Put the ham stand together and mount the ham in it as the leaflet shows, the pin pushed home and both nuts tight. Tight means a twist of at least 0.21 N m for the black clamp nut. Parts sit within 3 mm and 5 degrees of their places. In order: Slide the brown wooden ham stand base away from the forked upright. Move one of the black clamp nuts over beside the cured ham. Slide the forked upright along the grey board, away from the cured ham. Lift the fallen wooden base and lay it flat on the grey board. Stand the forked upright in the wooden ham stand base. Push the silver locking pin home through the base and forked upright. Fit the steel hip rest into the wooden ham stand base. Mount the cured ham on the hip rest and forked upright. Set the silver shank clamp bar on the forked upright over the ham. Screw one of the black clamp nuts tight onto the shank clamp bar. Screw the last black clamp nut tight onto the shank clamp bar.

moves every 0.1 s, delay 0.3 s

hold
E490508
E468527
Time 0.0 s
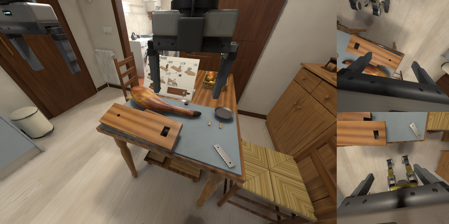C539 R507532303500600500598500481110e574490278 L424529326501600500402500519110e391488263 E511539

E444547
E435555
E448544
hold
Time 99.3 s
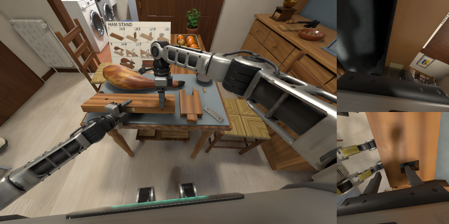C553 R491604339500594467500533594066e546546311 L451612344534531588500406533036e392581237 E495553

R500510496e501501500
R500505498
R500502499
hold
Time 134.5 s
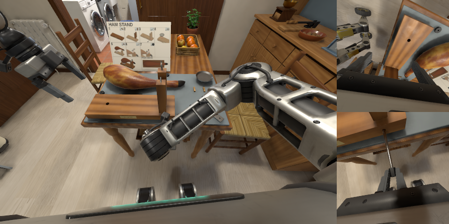C553 R491619300500590544600500500017e551550311 L416572328535594504489500599110e377540259 E495553

R500500502
R500500501
hold
hold
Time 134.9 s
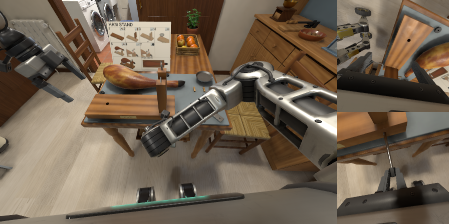C553 R491619302500590544600500500017e552549311 L416572328535594504489500599110e377540259 E495553

hold
R500500503
R500500507
R500500512e503493502
R501500517
R501500520
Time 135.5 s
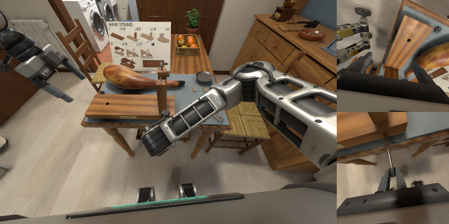C553 R491619303500590544600500500017e552549311 L416572328535594504489500599110e377540259 E495553

R500500521499500499500
R500500521
R500500521
R501500521
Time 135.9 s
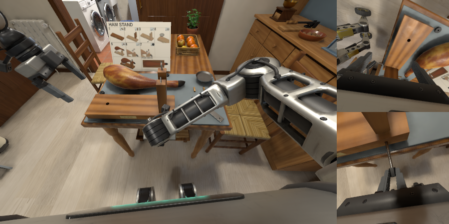C553 R491619310500590544600500500017e554547312 L416572328535594504489500599110e377540259 E495553

R501500520
R500500518e501495501
R500500516e501495501
R500500512e501496501
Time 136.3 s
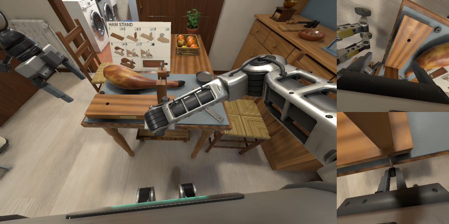C553 R491619319501590543600499500017e556545312 L416572328535594504489500599110e377540259 E495553

R501500507
R501500504
R500500503
hold
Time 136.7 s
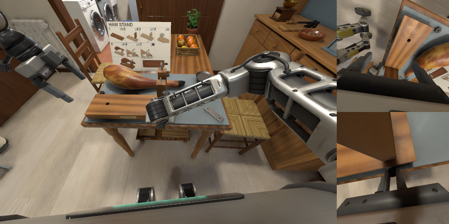C553 R491619326500590543600500500017e557543313 L416572328535594504489500599110e377540259 E495553

hold
R500500500
hold
hold
hold
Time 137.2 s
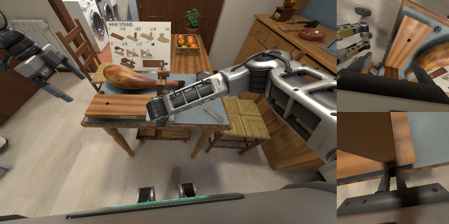C553 R491619326501590543600499500017e557543313 L416571328535594504489500599110e377540260 E495553

R500500500500500500519
hold
hold
hold
hold
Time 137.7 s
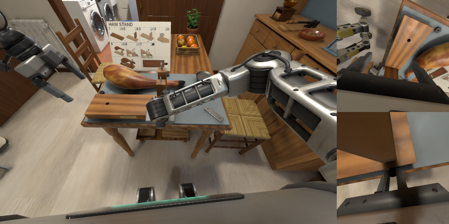C553 R491619326501590543600499500034e557543313 L416571328535594504489500599110e377540259 E495553

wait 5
R500493498
R500483495
R500469493
R500458493e504476503
